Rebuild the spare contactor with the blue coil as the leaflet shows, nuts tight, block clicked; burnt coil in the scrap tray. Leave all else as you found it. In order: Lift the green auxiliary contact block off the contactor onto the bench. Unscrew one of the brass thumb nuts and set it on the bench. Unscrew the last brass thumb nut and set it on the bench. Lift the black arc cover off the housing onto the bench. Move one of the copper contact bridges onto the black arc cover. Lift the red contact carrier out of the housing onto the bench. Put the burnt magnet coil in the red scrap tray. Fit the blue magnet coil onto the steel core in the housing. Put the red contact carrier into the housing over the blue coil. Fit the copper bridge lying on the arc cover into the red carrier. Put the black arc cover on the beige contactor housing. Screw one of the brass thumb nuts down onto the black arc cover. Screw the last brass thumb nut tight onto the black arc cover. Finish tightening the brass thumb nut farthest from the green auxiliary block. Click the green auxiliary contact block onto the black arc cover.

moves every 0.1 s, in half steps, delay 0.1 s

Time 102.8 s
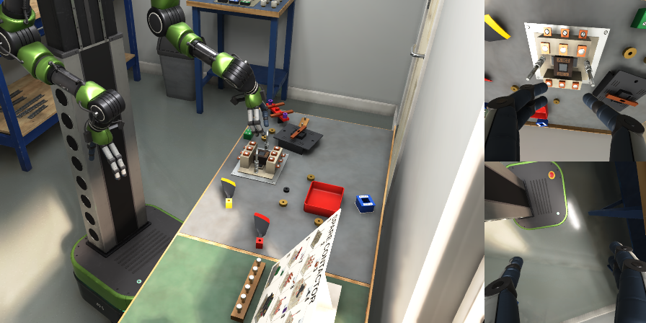C535 R397708538502600496577496436126t500425646i512574647m488574647e340619569 L521710591530594483535506594053t500536645i512466646m488466647e439628639

L497540497
hold
hold
hold
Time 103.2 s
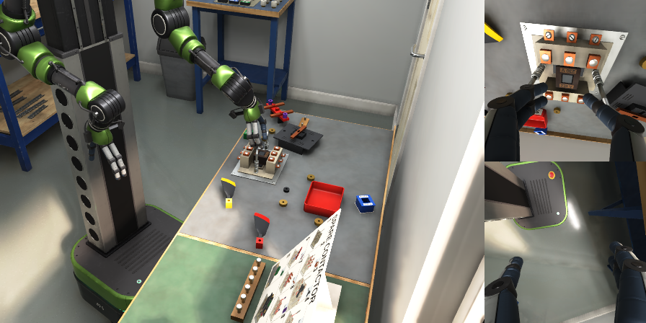C535 R397708538502600496577496436126t500425646i512574647m488574647e340619569 L520717590530594482535507594053t500536645i512466646m488466647e441628638

L500500500500498500500
hold
hold
hold
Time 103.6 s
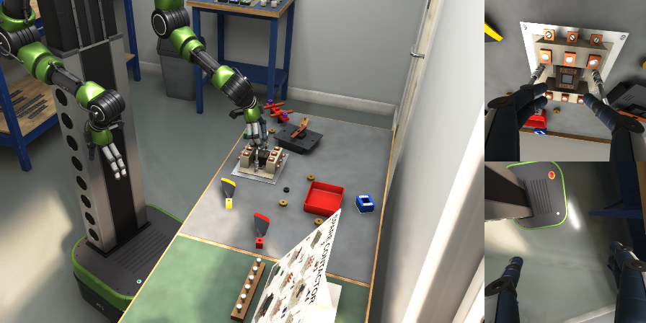C535 R397708538502600496577496436126t500425646i512574647m488574647e340619569 L520717590530594483534507594053t500536645i512466646m488466647e441628637

hold
L497518501
L497538501
L497556501
L499558502t500496500i500504500m500504500
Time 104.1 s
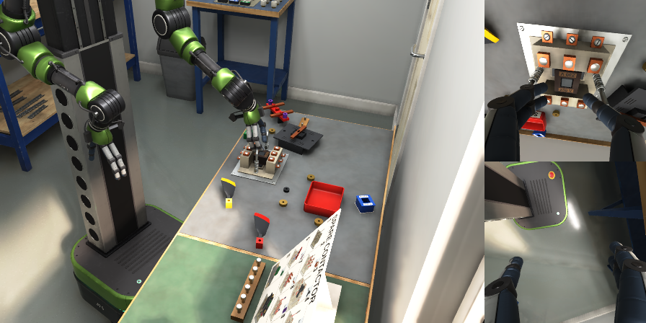C535 R397708538502600496577496436126t500425646i512574647m488574647e340619569 L520722590530594483534507594053t500536645i512466646m488466647e443628636

L499554502t500488500i500511500m500511500
L499542502t500497500i500503500m500503500
L497526501t500499500i500502500m500502500
Lt500498500i500502500m500502500
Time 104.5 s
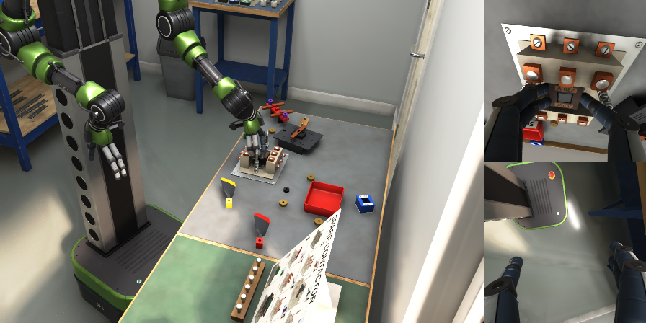C535 R397708538502600496577496436126t500425646i512574647m488574647e340619569 L520730590530594483534507594044t500531645i512470647m488470647e446628633

Lt500490498i500506499m500509498
Lt500485496i500510498m500513497
Lt500483495i500512497m500514496
Lm500514497
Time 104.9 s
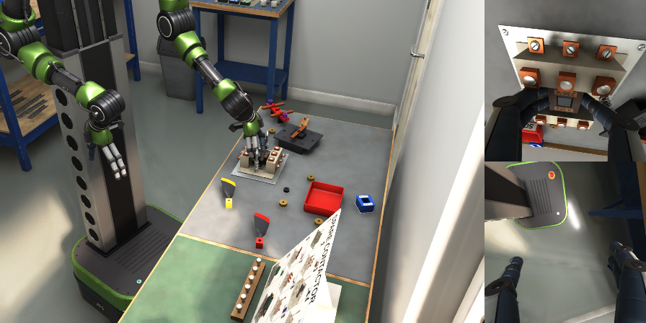C535 R397708538502600496577496436126t500425646i512574647m488574647e340619569 L520730590530594483534507594041t500529645i512471647m488471646e446628632

Lt500485496
L499496502
L500480500
L500460500
L500440500
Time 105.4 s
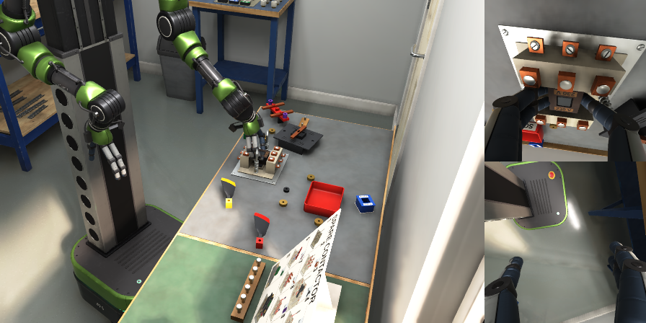C535 R397708538502600496577496436126t500425646i512574647m488574647e340619569 L520730590530594483534507594041t500529645i512471647m488471647e446628633

L500426500
L507410503
L522396504498496499500
L546380509498492499500
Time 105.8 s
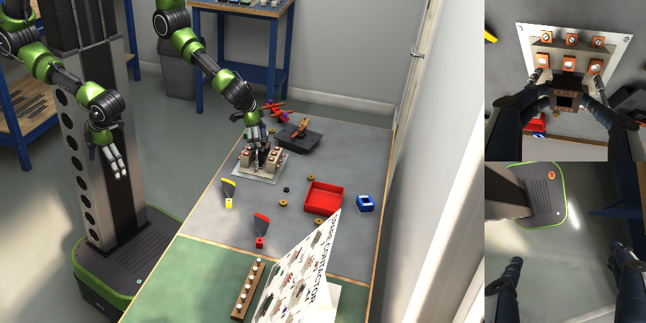C535 R397708538502600496577496436126t500425646i512574647m488574647e340619569 L521718590530594483534507594041t500529645i512471647m488471647e441628637

L569368511500486500500
L588362516500482500500
L598362518500480500500
L606366519501480498500
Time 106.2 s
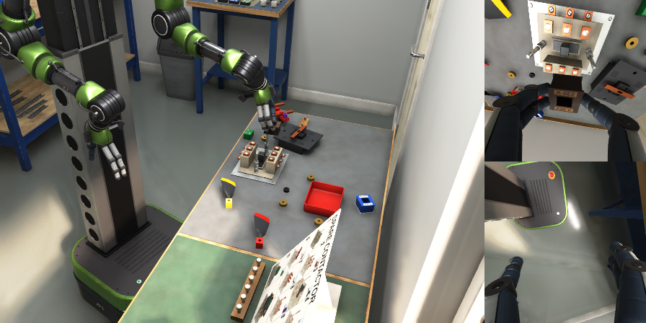C535 R397708538502600496577496436126t500425646i512574647m488574647e340619569 L533694592531594484526507596041t500529645i512471647m488471647e444628635

L608370520501480498500
L612372521501478498500
L614374522500478500500
L618376521502476501500
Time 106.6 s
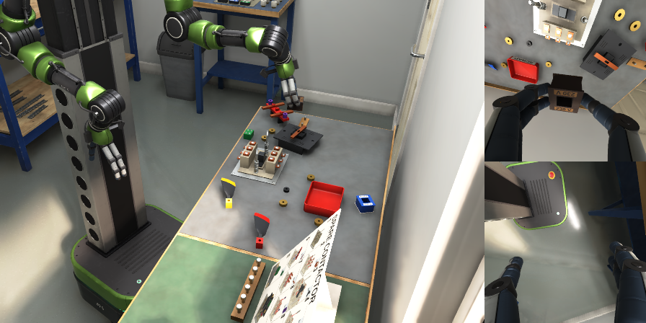C535 R397708538502600496577496436126t500425646i512574647m488574647e340619569 L549675595533594488516507598041t500529645i512471647m488471647e454627629

L618378521502476501500
L621380520500476500500
L618386521500476500500
L610402520501478498500
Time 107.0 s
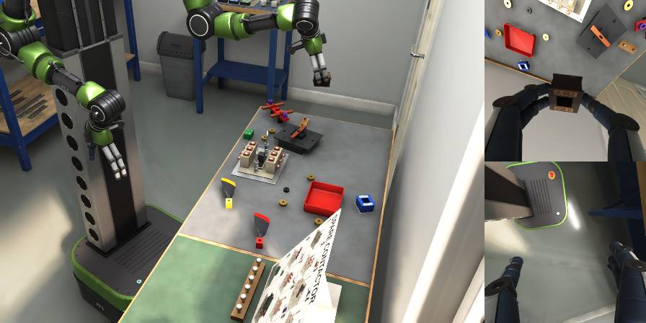C535 R397708538502600496577496436126t500425646i512574647m488574647e340619569 L570654598534594493502507600041t500529645i512471647m488471647e475621621

L595420519501482498500
L570450514501486498500
L545472511501490498500
L522490504
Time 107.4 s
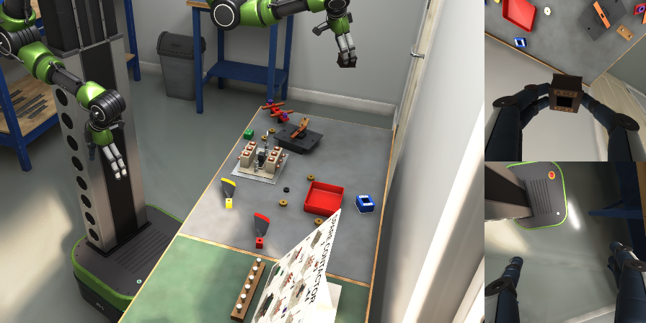C535 R397708538502600496577496436126t500425646i512574647m488574647e340619569 L587640601534594497491507599041t500529645i512471647m488471647e492611616

L510496502
hold
hold
hold
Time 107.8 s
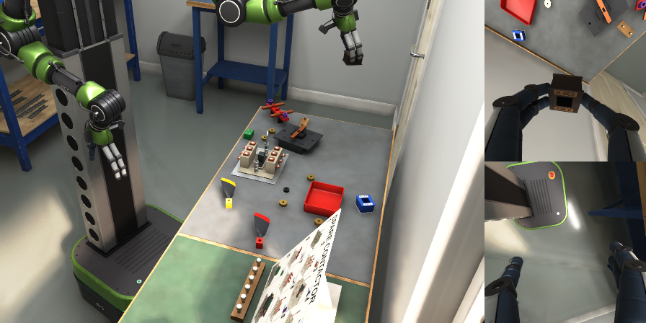C535 R397708538502600496577496436126t500425646i512574647m488574647e340619569 L591639602535594498488506599041t500529645i512471647m488471647e495608616

hold
hold
hold
L496496500
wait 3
B501496495
B503485481
B505470463
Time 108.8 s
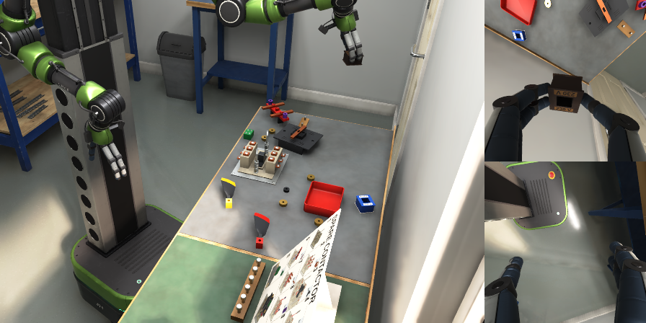C535 R396707538502600496576496435126t500425646i512574647m488574647e338619568 L591640599535594497489507599041t500529645i512471647m488471647e495609611

L492492488500500500500 B507458449
L487490482 B508452442
B508454445
B506464456
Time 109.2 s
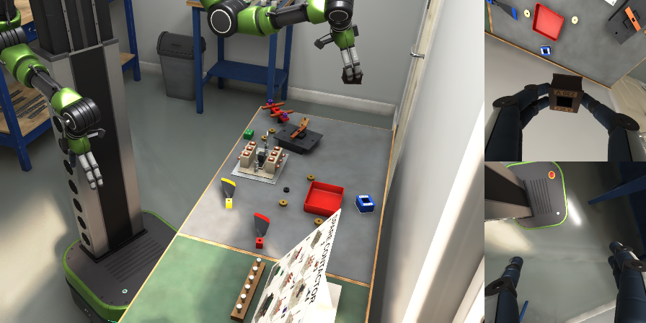C535 R378708521502600496565496425126t500425646i512574647m488574647e324619561 L578639553534594492504507600041t500529645i512471647m488471647e485608579

B503480475
hold
hold
hold
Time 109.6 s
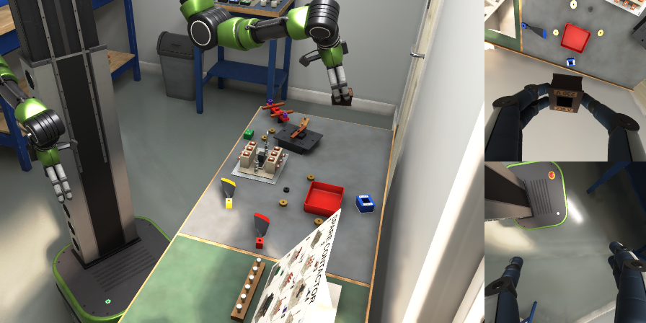C535 R367708515502600497560496420126t500425646i512574647m488574647e318619558 L569638533534594491511506599041t500529645i512471647m488471647e481609570

L501500496500500500500
hold
hold
hold
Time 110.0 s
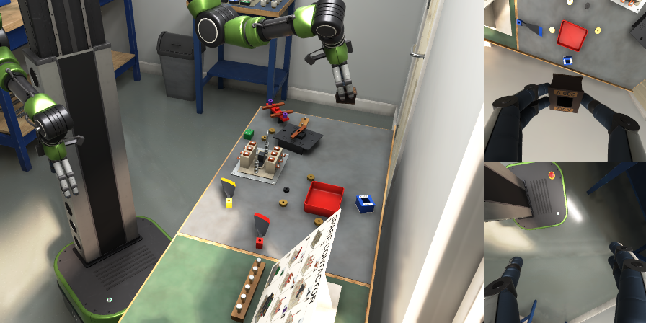C535 R370707518501600496561496421126t500425646i512574647m488574647e320619559 L573640537533594490510507599041t500529645i512471647m488471647e482608571

hold
hold
hold
hold
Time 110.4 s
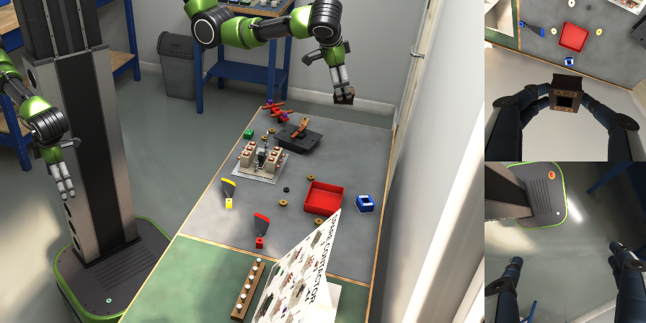C535 R369708516502600496561496421126t500425646i512574647m488574647e319619559 L571639535534594490510507599041t500529645i512471647m488471647e482608571

hold
hold
R496504499 L494500498
R496510500e500512500 L496508500e500510500
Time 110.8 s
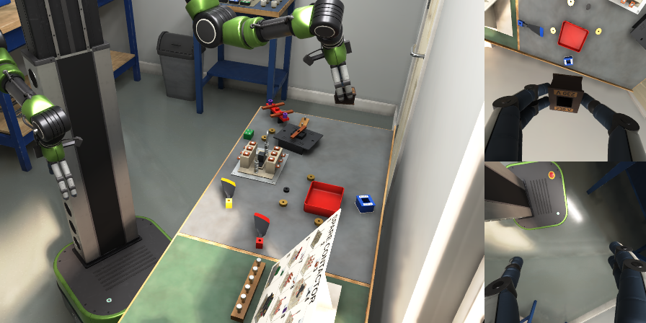C535 R369708516501600496561496421126t500425646i512574647m488574647e320619559 L572639536533594490510507599041t500529645i512471647m488471647e482608571

R497520503e500522500 L497518503e500520500
R499530504e500534500 L499528504m500515496e501532498
R499538502e500542500 L499536504e501540498
R500548500e503550499 L497544501e501548498
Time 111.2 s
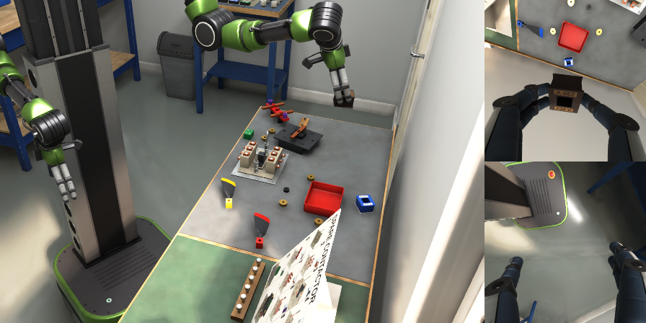C535 R369711517501600496561496421126t500425646i512574647m488574647e320624559 L572643536533594490510507599041t500529645i512471647m488471647e482613571

R498556499e503554499 L496552500e500552500
R498564499e503556497 L496560500e498554499
R497562501e503554497 L497560501e500554500
R497558501e503554499 L497556501e500552500
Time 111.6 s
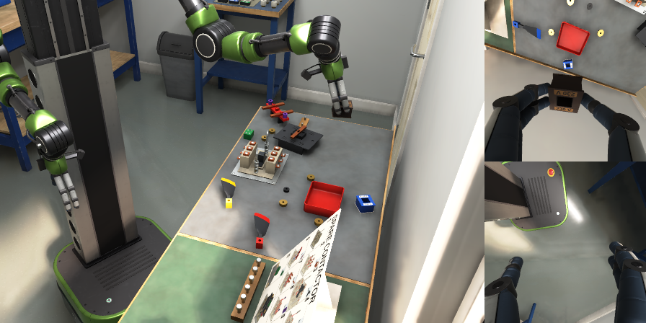C535 R369721517501600496561496421126t500425646i512574647m488574647e320633559 L571653536533594490510507599041t500529645i512471646m488471647e482622571

R497552501e500552500 L497550501e501550498
R497552501e500552500 L497548501e501550498
R497552501e501552498 L497550501e501550498
R497550501e501552498 L497548501e503550499
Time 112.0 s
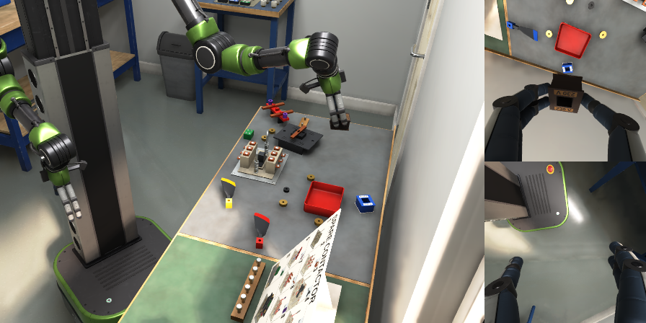C535 R369730517501600496561496421126t500425646i512574647m488574647e320639559 L571661536533594490510507599041t500529645i512471647m488471647e481629571

R500548500e500552500 L497546501e503550499
R500550500e500554500 L497548501e503550499
R497550501e500554500 L497548501e503552499
R497554501e500554500 L497550501e501552498
